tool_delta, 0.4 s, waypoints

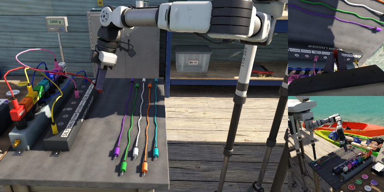R -157 350 756, -27 95 -13, 38 -2 -92, 13. Base. Camera 479, 0 46 89, 100 1 0

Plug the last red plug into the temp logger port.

R452519496514460524494 B500500500
